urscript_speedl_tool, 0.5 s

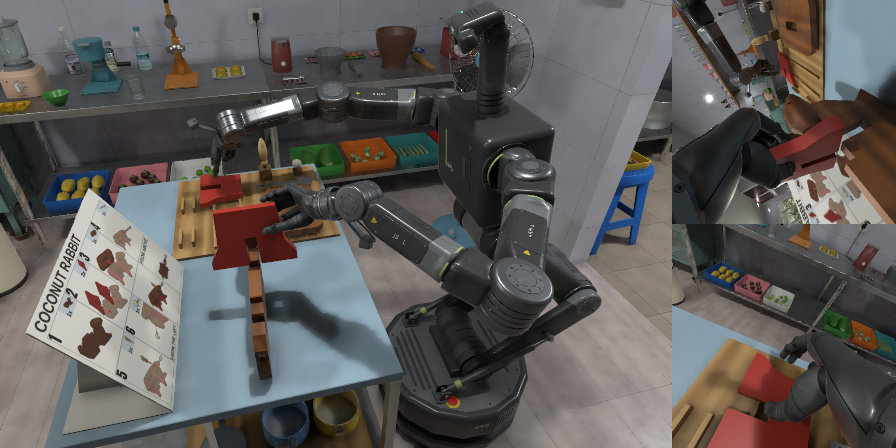R -396 688 1267, -30 95 -7, -20 0 98, 67, tips 15 6 124, 23 88 126, 6 88 125, -10 40 66, -21 39 59. L -146 547 752, -89 41 -17, 14 -11 -98, 12, tips 13 -30 124, 23 -55 125, 4 -58 125, -12 -58 122, -28 -88 110. Base. Camera 772, -1 59 81, 100 1 0

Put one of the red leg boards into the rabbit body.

speedl(in_tool([0.000, 0.000, 0.000, 0.00, 0.00, 0.00]), a=5) # right
rq_move(77) # right
set_thumb([0.000, 0.000, 0.000]) # right
set_index([0.000, 0.000, 0.000]) # right
set_middle([0.000, 0.000, 0.000]) # right
set_ring([0.000, 0.000, 0.000]) # right
set_little([0.000, 0.000, 0.000]) # right
speedl(in_tool([0.033, -0.005, 0.015, 0.03, -0.08, -0.21]), a=5) # left
rq_move(254) # left
set_thumb([0.003, 0.000, 0.001]) # left
set_index([0.001, -0.002, 0.002]) # left
set_middle([0.000, 0.000, 0.000]) # left
set_ring([0.000, 0.000, 0.000]) # left
set_little([0.000, 0.000, 0.000]) # left
set_base([0.000, 0.000, 0.000])
